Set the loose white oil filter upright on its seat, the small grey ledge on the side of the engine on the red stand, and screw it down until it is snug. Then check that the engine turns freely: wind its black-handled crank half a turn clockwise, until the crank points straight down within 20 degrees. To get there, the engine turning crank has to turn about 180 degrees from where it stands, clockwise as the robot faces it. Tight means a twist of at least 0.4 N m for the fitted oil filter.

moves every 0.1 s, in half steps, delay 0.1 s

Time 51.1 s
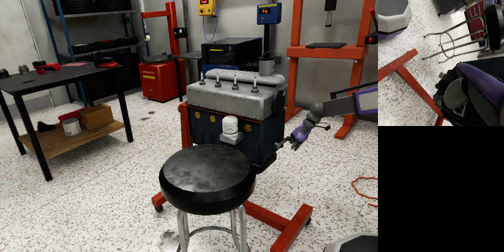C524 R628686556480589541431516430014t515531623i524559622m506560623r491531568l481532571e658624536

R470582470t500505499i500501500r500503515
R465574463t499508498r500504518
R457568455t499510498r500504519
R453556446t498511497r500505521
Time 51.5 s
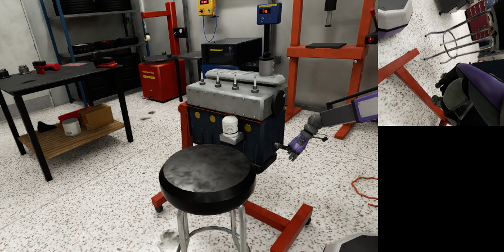C524 R624699551479589540431515430017t517528623i524560622m506560623r491528566l481532571e655636532

R445546440t497512497r500508523
R440532431t496514497r500509524
R440520431t495517496r500511525
R445508435t493521495r499511524
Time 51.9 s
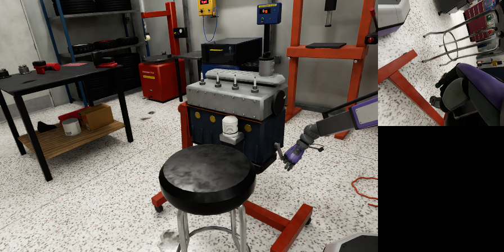C524 R616707543477589539431513429022t520524624i524560622m506560623r492529571l480532571e650642527

R455502445t493522494r498511522
R466498459t493522494r497512520
R472494466t492522493
R480494477t493521493r497513520
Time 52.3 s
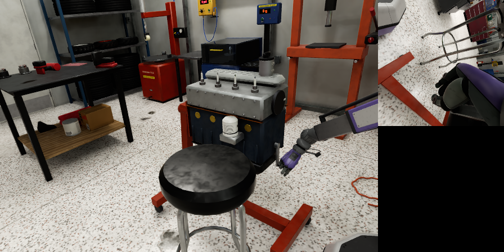C524 R609708536477589539431513429015t518531623i524560622m506560623r492531578l481532571e643643519

R486494482t493521492
Rt492521492r497513519
hold
hold
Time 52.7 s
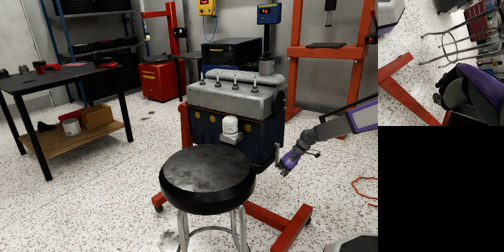C524 R608708535477589539430513429012t516534622i524560622m506560623r490532579l481532571e642643517

R501490498t493515493i500504501m500504500
R511486505t493510494i500507501m500507500r500511517
R512488503t493504495i500510500m500510500r500511516
R509494495t495494498i500511500m500511500
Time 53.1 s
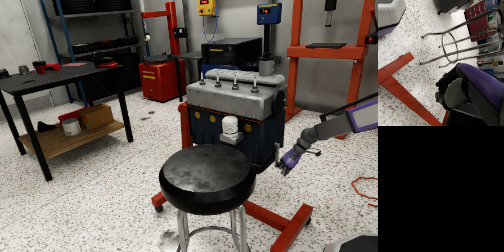C524 R610706536478589540431514429012t512539619i524566623m506566623r489537587l482532571e643642518

R515494483t496487500i500511500m500511500
R530492470t498481501i500511500m500511500r500505508
R550482451t503479502i500510500m500510500r501503504
R564470437t506484503i500507500r501500501
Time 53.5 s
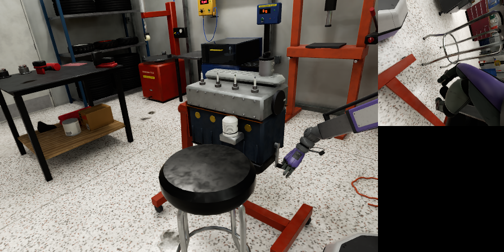C524 R616704531480589540431516430047t509519620i524581623m506582623r490541595l482532571e648638513

R565448434t506491502r501496496
R558432444t504496501r501493490
R548432456r501494490
R537444465r500495492
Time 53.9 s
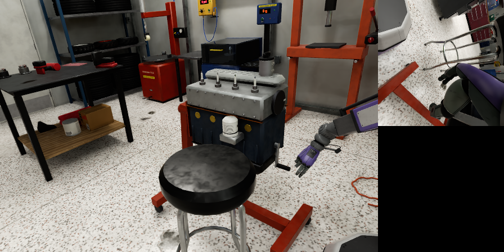C524 R627694520480589540431516430060t515510622i524585623m506585623r491536588l482532571e656630503

R526460473r500496492
R519472480
R509484491
hold
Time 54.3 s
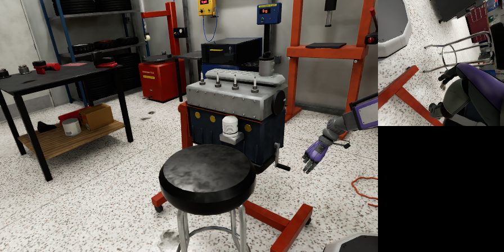C524 R632687515480589540431516430060t515510622i524585623m506585623r491531579l482532571e661622497

R500498500r500500499
hold
hold
hold
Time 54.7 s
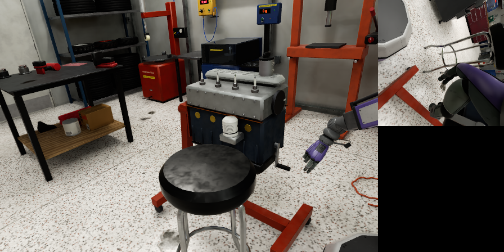C524 R632686515480589540431516430060t515510622i524585623m506585623r491531579l482532570e662621497

hold
hold
hold
hold
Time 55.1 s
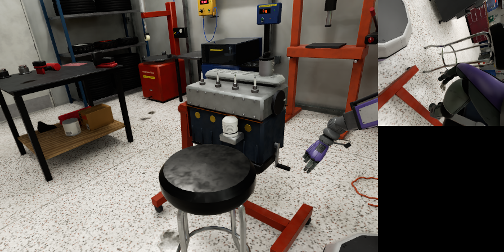C524 R632686515480589540431516430060t515510622i524585623m506585623r491531579l482532570e662621497

done
